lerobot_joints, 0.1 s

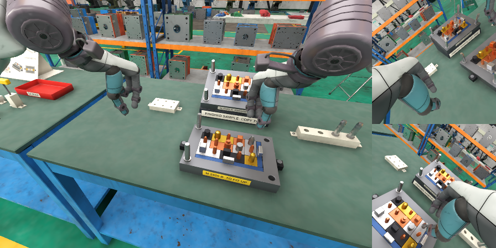R joints 144 46 -95 124 70 -73 68, 679 -55 157, 1 0 -100, 96 26 1, 29, tips 22 33 153, 34 82 155, 9 83 154. L joints 149 78 -97 132 78 -73 47, 613 299 170, 0 0 -100, -99 16 0, 6, tips 21 -39 153, 23 -78 155, 9 -54 92. Torso joints 283. Base. Camera 260 25 425, 76 23 -61, 29 -96 0
{"right_j1.pos": 143.8, "right_j2.pos": 45.7, "right_j3.pos": -95.5, "right_j4.pos": 124.0, "right_j5.pos": 69.9, "right_j6.pos": -73.0, "right_j7.pos": 67.7, "right_grip.pos": 24, "right_thumb_x.pos": 21.8, "right_thumb_y.pos": 33.2, "right_thumb_z.pos": 152.9, "right_index_x.pos": 33.6, "right_index_y.pos": 82.3, "right_index_z.pos": 154.6, "right_middle_x.pos": 9.2, "right_middle_y.pos": 82.6, "right_middle_z.pos": 154.2, "left_j1.pos": 149.3, "left_j2.pos": 78.3, "left_j3.pos": -96.9, "left_j4.pos": 132.0, "left_j5.pos": 77.7, "left_j6.pos": -72.6, "left_j7.pos": 47.3, "left_grip.pos": 5, "left_thumb_x.pos": 21.2, "left_thumb_y.pos": -39.2, "left_thumb_z.pos": 153.0, "left_index_x.pos": 23.3, "left_index_y.pos": -77.6, "left_index_z.pos": 155.3, "left_middle_x.pos": 8.8, "left_middle_y.pos": -54.1, "left_middle_z.pos": 92.4, "t1.pos": 282.5, "forward.pos": 0.0, "left.pos": 0.0, "turn_left.pos": 0.0}

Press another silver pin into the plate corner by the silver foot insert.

{"right_j1.pos": 143.4, "right_j2.pos": 50.3, "right_j3.pos": -96.1, "right_j4.pos": 121.3, "right_j5.pos": 71.1, "right_j6.pos": -70.4, "right_j7.pos": 60.7, "right_grip.pos": 25, "right_thumb_x.pos": 21.7, "right_thumb_y.pos": 33.7, "right_thumb_z.pos": 152.9, "right_index_x.pos": 33.8, "right_index_y.pos": 81.9, "right_index_z.pos": 154.2, "right_middle_x.pos": 9.2, "right_middle_y.pos": 82.1, "right_middle_z.pos": 153.7, "left_j1.pos": 149.3, "left_j2.pos": 78.3, "left_j3.pos": -96.9, "left_j4.pos": 132.0, "left_j5.pos": 77.6, "left_j6.pos": -72.6, "left_j7.pos": 47.3, "left_grip.pos": 5, "left_thumb_x.pos": 21.1, "left_thumb_y.pos": -38.4, "left_thumb_z.pos": 153.0, "left_index_x.pos": 23.1, "left_index_y.pos": -76.8, "left_index_z.pos": 155.3, "left_middle_x.pos": 8.0, "left_middle_y.pos": -54.2, "left_middle_z.pos": 92.9, "t1.pos": 283.0, "forward.pos": 0.2, "left.pos": 0.0, "turn_left.pos": 0.0}
